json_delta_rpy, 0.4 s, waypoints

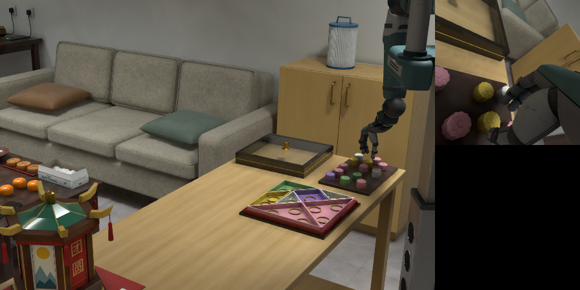R 472 155 73, 2 -5 -100, 92 39 0, 39, tips 15 20 124, 21 74 125, 4 74 125. Base. Camera -1663 601 834, 94 5 -33, 6 -100 1

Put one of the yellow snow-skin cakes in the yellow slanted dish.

{"arm": {"position": {"x": 3.4, "y": -1.7, "z": -36.7}, "thumb": {"thumb_x": 0.0, "thumb_y": -0.6, "thumb_z": 0.1}, "index": {"index_x": 0.1, "index_y": 0.1, "index_z": 0.0}, "middle": {"middle_x": 0.1, "middle_y": 0.4, "middle_z": 0.2}}}
